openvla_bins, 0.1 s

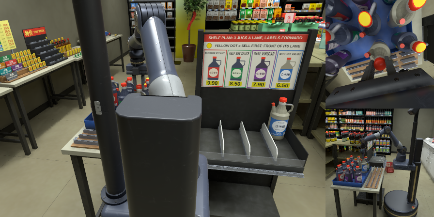R -124 -115 1142, 3 91 42, 98 5 -17, 30. Base. Camera 642, -2 -90 -44

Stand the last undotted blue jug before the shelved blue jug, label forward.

131 119 113 127 126 127 0 128 128 128
